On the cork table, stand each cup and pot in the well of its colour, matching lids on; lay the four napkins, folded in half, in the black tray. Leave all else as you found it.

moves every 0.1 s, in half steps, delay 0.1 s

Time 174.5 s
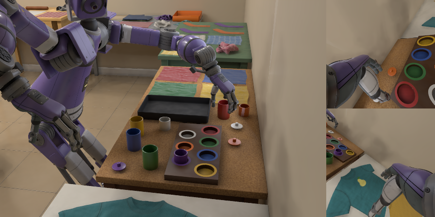C526 R432603427500600500599500483096t515488623i521606624m504606625r487607622e384532493 L559650566500600500426500567068t515495624i524412625m507412625r490460566e505600649

L562504578500490500500
L562502578501490498500
L560504580501488498500
L560504580500488500500
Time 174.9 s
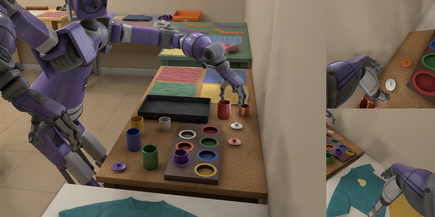C526 R432603427500600500599500483096t515488623i521606624m504606625r487607622e384532493 L572651583500600500421500561068t515495624i524412625m507412625r490460566e504600654

L562504581500488500500
L560504577500490500500
L549504564500492500500
L542504554500492500500
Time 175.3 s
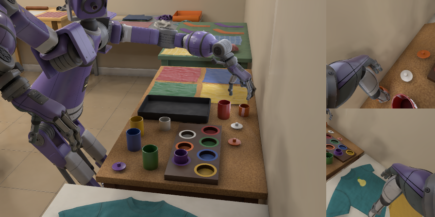C526 R432603427500600500599500483096t515488623i521606624m504606625r487607622e384532493 L584651599500600500416500555068t515495624i524412625m507412625r490460566e504600655

L530502537
L519500522501496498500
L509500512
hold
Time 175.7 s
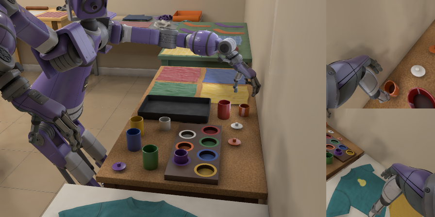C526 R432603427500600500599500483096t515488623i521606624m504606625r487607622e384532493 L591652607500600500414500551068t515495624i524412625m507412625r490460566e504600653

hold
hold
L500508500t500498500i500501500m500501500
L500518500t500496500i500502500m500502500
L501534498t500499500i500501500m500501500
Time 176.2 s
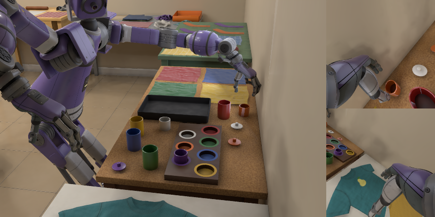C526 R432603427500600500599500483096t515488623i521606624m504606625r487607622e384532493 L591652608500600500414500551068t515495624i524412625m507412625r490460566e504600653

L501544498
L501550498t500501500
L503554500
L503552500
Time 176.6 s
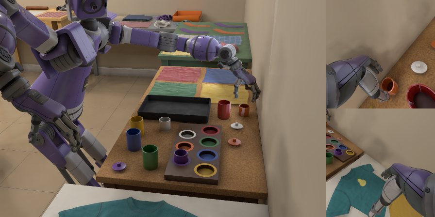C526 R432603427500600500599500483096t515488623i521606624m504606625r487607622e384532493 L592661608500600500414500551065t515493625i524413625m507413625r490460566e504604650

L501548498
L502536501
L500526500
hold
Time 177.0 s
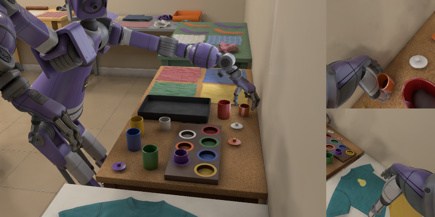C526 R432603427500600500599500483096t515488623i521606624m504606625r487607622e384532493 L592670608500600500414500551065t515493625i524413625m507413625r490460566e503608645

L501504498
hold
Lt500496500i500505500m500505500
hold
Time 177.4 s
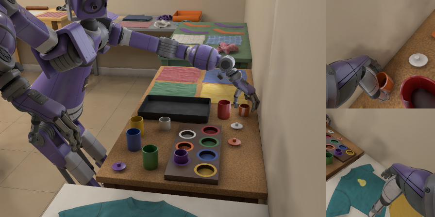C526 R432603427500600500599500483096t515488623i521606624m504606625r487607622e384532493 L592672608500600500414500551065t515493625i524413625m507413625r490460566e503609644

Lt500496500i500505500m500505500
Lt500496500i500505500m500505500
Lt500496500i500505500m500505500
Lt500496500i500505500m500505500
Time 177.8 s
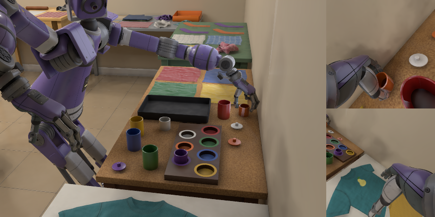C526 R432603427500600500599500483096t515488623i521606624m504606625r487607622e384532493 L592672608500600500414500551055t515489625i524419625m506419625r490460566e503609644

Lt500496500i500505500m500505500
Lt500496500i500505500m500505500
Lt500501500i500501500m500505500
Lt500498500i500501500m500501500
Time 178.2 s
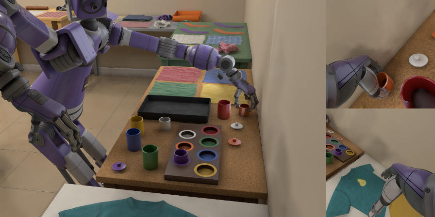C526 R432603427500600500599500483096t515488623i521606624m504606625r487607622e384532493 L592672608500600500414500551046t515485625i524425626m506425626r490460566e503609644

Lt500492499i499503499m500502499r500500499
Lt501486498i499506499m500504498r500500497
Lt501486498m500505498
Lt501486498i499508499m500507498r500500497
Lr500500497
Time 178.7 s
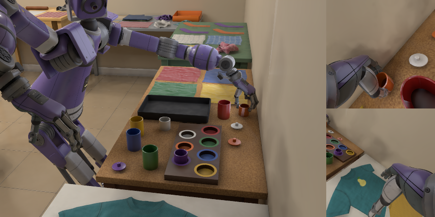C526 R432603427500600500599500483096t515488623i521606624m504606625r487607622e384532493 L592672608500600500414500551044t515484624i524425625m506426625r490459563e503609644

hold
Lr500500497
L500494500
L497484500r500499497
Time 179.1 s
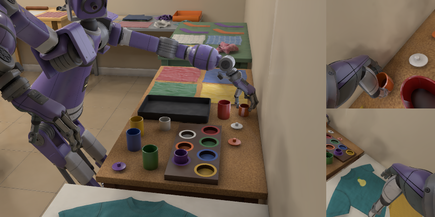C526 R432603427500600500599500483096t515488623i521606624m504606625r487607622e384532493 L592672608500600500414500551043t515484624i524426625m507426625r490459559e503609644

L497468500e504480525
L497452500e505472531
L497438500r500499498
L496432499
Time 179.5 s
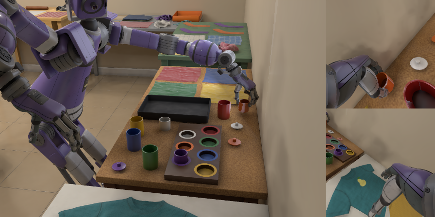C526 R432603427500600500599500483096t515488623i521606624m504606625r487607622e384533493 L592663608500600500414500551043t515484624i524426625m507426625r490458557e504604650

L487432490500502500500
L474442478500504500500
L457460461500506500500
L443482443499508502500
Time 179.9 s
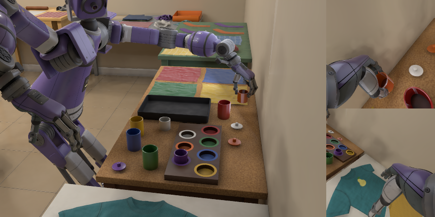C526 R432603427500600500599500483096t515488623i521606624m504606625r487607622e384532493 L588652605501600500415501552043t515484624i524426625m507426625r490458556e504600655

L433494430499510502500
L431500429500512500500e498498509
L429500427500512500500e500496503
L431500429499510502500
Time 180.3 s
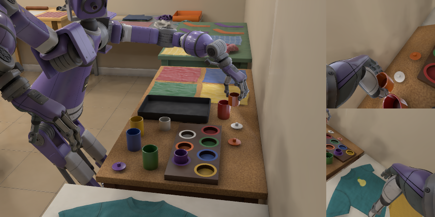C526 R432603427500600500599500483096t515488623i521606624m504606625r487607622e384532493 L574651591501600500419501558043t515484624i524426625m507426625r490458556e503600659

L431502429500510503500
L432500427500512500500
L431500426500512500500
L431500429499510502500
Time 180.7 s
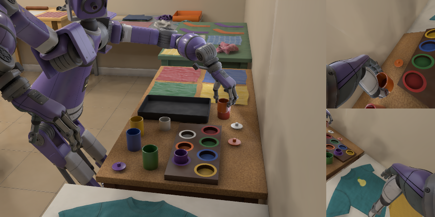C526 R433603427500600500599500483096t515488623i521606624m504606625r487607622e384532493 L560651576501600500423501564043t515484624i524426625m507426625r490458556e503601657

L429502427500510503500e507502468
L433506430500510500500e506502465
L432508427500510500500e505504459
L431510429499508502500
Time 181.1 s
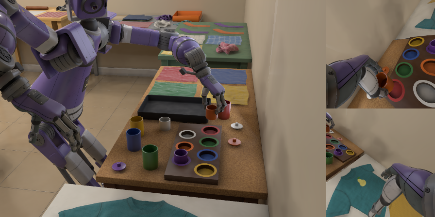C526 R432603427500600500599500483096t515488623i521606624m504606625r487607622e384532493 L546652561500600500428500569043t515484624i524426625m507426625r490458556e504602651

L431510429500508500500
L431510429500508500500
L431510429500508500500
L433510433500508500500e499508444
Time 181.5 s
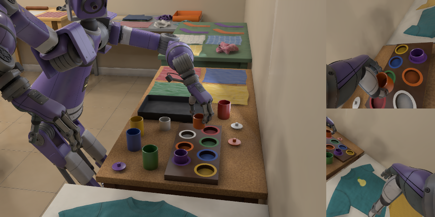C526 R432603427500600500599500483096t515488623i521606624m504606625r487607622e384532493 L532654547500600500432500573043t515484624i524426625m507426625r490458556e505604641

L439510437500508500500e497506448
L451510449500508500500e496506455
L466516465
L478526479
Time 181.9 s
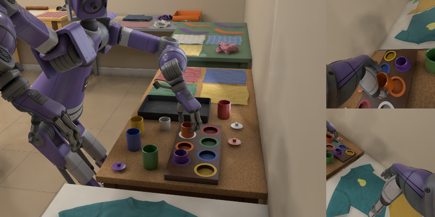C526 R432603427500600500599500483096t515488623i521606624m504606625r487607622e384533493 L519657534500600500436500577043t515484624i524426625m507426625r490458556e504607629

L488530489
L496534495
L498532499
L500528500
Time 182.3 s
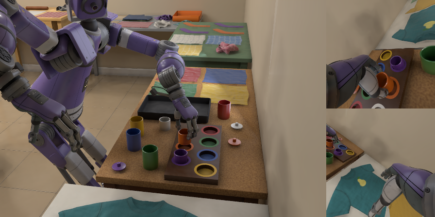C526 R432603427500600500599500483096t515488623i521606624m504606625r487607622e384533493 L518662532500600500436500577043t515484624i524426625m507426625r490458556e503610627

L500518500
hold
hold
hold
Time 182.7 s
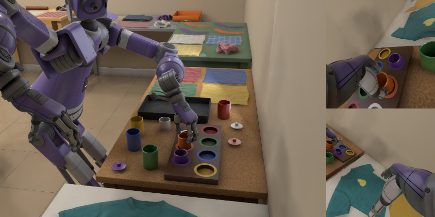C526 R432603427500600500599500483096t515488623i521606624m504606625r487607622e384533493 L518666532500600500436500577043t515484624i524426625m507426625r490458556e502612627

L500500503
L499502504
L499504502
L500506500
L500506500
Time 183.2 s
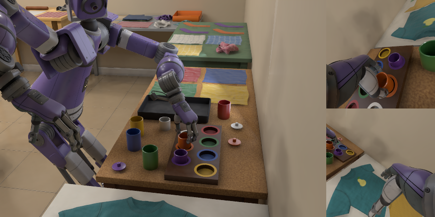C526 R432603427500600500599500483096t515488623i521606624m504606625r487607622e384533493 L518666533500600500436500577043t515484624i524426625m507426625r490458556e502612627

L499506502
L500506500
L500506500
hold
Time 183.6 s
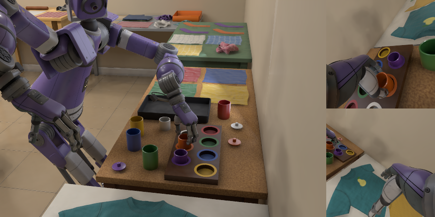C526 R432603427500600500599500483096t515488623i521606624m504606625r487607622e384533493 L518667533500600500436500577043t515484624i524426625m507426625r490458556e502613628

hold
hold
L500504500t500486498i500507499m499506499r500499500
L500508500
L498510499
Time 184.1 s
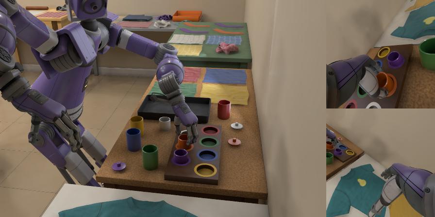C526 R432603427500600500599500483096t515488623i521606624m504606625r487607622e384533493 L518668533500600500436500577043t515484624i524426625m506426625r490457556e501613628

L500508500
L500508500
L500508500
hold
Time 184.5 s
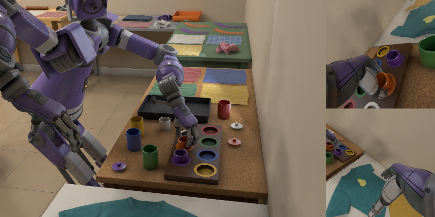C526 R432603427500600500599500483096t515488623i521606624m504606625r487607622e384533493 L518670533500600500436500577043t514484624i524426625m506426625r490457556e501615627

hold
Lt501490499i499505499m500505499
Lt500497500i500502500m500502500
Lt500501500i500499500m500499500
Lt500501500i500498500m500498500
Lt500501500i500498500m500498500
Lt500502500i500497500m500498500
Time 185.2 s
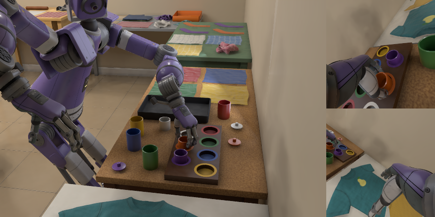C526 R432603427500600500599500483096t515488623i521606624m504606625r487607622e384533493 L517671533500600500436500577047t514486624i524424625m505424625r490457556e501615627

Lt500505500i500493500m500493500r500501502
Lt501509500i500489500m500489500r500501505
Lt501506500r500503506
Li499495500m501495500r500502507
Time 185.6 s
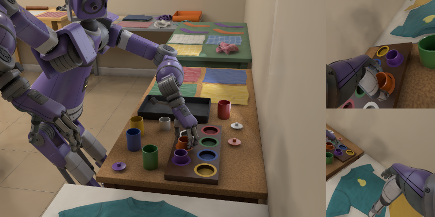C526 R432603427500600500599500483096t515488623i521606624m504606625r487607622e384533493 L517671533500600500436500577061t514492624i524416626m506416626r490458559e501615627

hold
Lr500500503
Lr500500502
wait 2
L502490501t500501500i500499500m500498500
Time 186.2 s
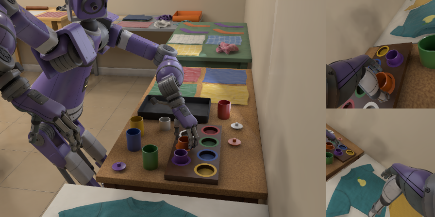C526 R432603427500600500599500483096t515488623i521606624m504606625r487607622e384533493 L517671533500600500436500577066t515494624i523413625m506413626r490460566e501615627

L500478500e506482502
L500462500m500499500
L499454502
L494450511500502500500
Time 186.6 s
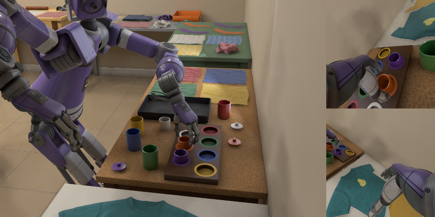C526 R432603427500600500599500483096t515488623i521606624m504606625r487607622e384532493 L517665533500600500436500577068t515494624i523412625m506412626r490460566e502612628

L489450524
L481464548500502500500
L474482568500504500500e507488568
L468494581
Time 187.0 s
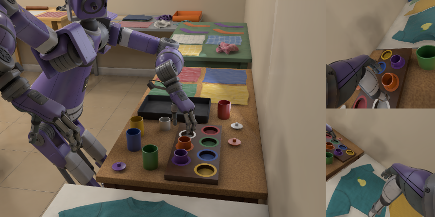C526 R432603427500600500599500483096t515488623i521606624m504606625r487607622e384533493 L515657540501600500437501578068t515495624i523412625m506412626r490460566e504608633

L464494588502506501500
L463496590502506501500
L462496591502506501500
L463498587e480492587
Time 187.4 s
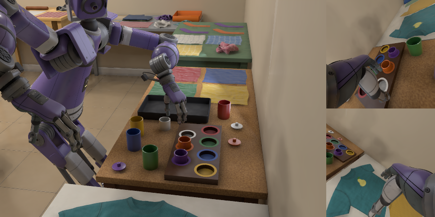C526 R432603427500600500599500483096t515488623i521606624m504606625r487607622e384533493 L508655558501600500440501580068t515495624i523412625m506412626r490460566e503607651

L466496587502504501500e476488586
L471498573502504501500e477488575
L476498559500504503500
L482498541
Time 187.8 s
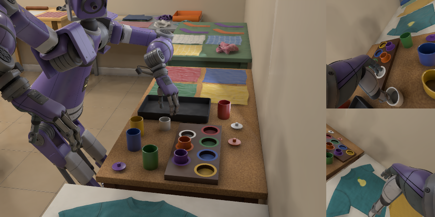C526 R432603427500600500599500483096t515488623i521606624m504606625r487607622e384532493 L501655574501600500443500582068t515495624i523412625m506412626r490460566e498606668

L490498527500502500500
L495500514
hold
hold
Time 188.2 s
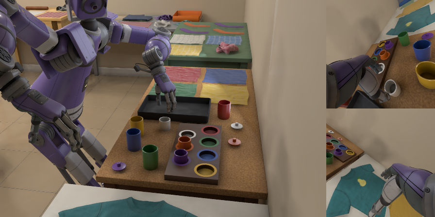C526 R432603427500600500599500483096t515488623i521606624m504606625r487607622e384533493 L499654579501600500443501583068t515495624i523412625m506412626r490460566e495605675

hold
L501508498t500498500i500501500m500501500
L500516500t500493500i500503500m500503499r500500498
L500528500t500498500i500501500m500501500r499500500
L500538500t500501500r500500501
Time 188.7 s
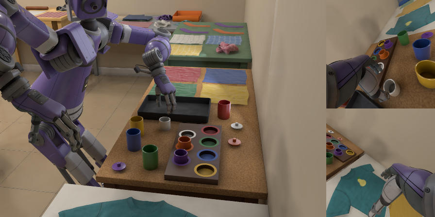C526 R432603427500600500599500483096t515488623i521606624m504606625r487607622e384533493 L499657579500600500444500583062t515491624i523414625m506413625r490460565e495606675

L500546500r500500501
L499548502
L499548502
L500542500e494516498
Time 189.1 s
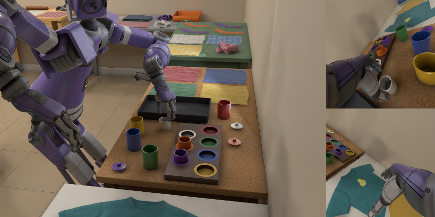C526 R432603427500600500599500483096t515488623i521606624m504606625r487607622e384533493 L499666579500600500444500583065t515493624i523413625m506413626r490460566e493611675

L500530500
L500520500
L500512500
L500504500
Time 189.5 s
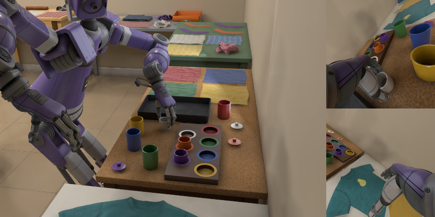C526 R432603427500600500599500483096t515488623i521606624m504606625r487607622e384532493 L499672579500600500444500583065t515493624i523413625m506413626r490460566e492614675

hold
Lt500497500i500502500m500503500
Lt500495500i500505500m500505500
Lm500505500
Lt500495500i500505500m500505500
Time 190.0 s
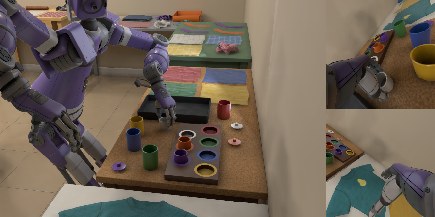C526 R432603427500600500599500483096t515488623i521606624m504606625r487607622e384532493 L499672579500600500444500583057t515489624i523417625m506417626r490460566e492614675

Lt500496500i500505500m500505500
Lt500496500i500505500m500505500
Lt500496500i500505500m500505500
Lt500496500i500505500m500506500
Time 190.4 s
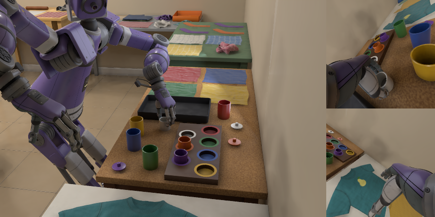C526 R432603427500600500599500483096t515488623i521606624m504606625r487607622e384532493 L499672579500600500444500583048t515485624i523422626m506422626r490460566e492614675

Lt500496500i500505500m500506500
Lt500498500i500501500m500501500
Lt500492499i500502500m500502499r500500498
Lt501486498i500504499m500504498r500500497
Li499505499m500506498r500500497
Lt501486498i499508499m500508498r500500497
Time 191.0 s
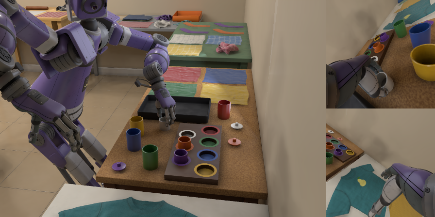C526 R432603427500600500599500483096t515488623i521606624m504606625r487607622e384532493 L499672579500600500444500583044t515483624i524424626m506425625r490460564e492614675

Li499508499r500500497
hold
Lr500500497
L500498500
L500490500
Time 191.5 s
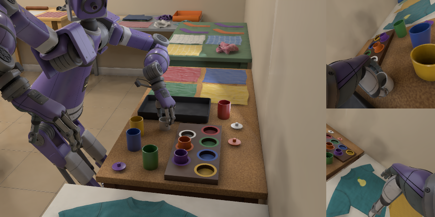C526 R432603427500600500599500483096t515488623i521606624m504606625r487607622e384532493 L499672579500600500443500583043t515483624i524425626m507425625r490460560e492614675

L503480500t501486498r500499498
L503466500
L504456498
L510454490r500499499
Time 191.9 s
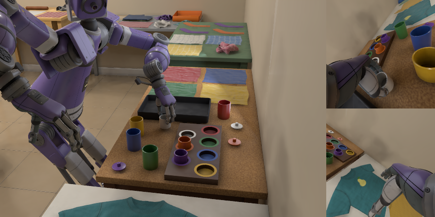C526 R432603427500600500599500483096t515488623i521606624m504606625r487607622e384532493 L499668579500600500443500582043t515483624i524425626m507425625r490459558e493612675

L520456483
L531470468500498500500
L541484458500496500500r500499499e527486457
L545494453
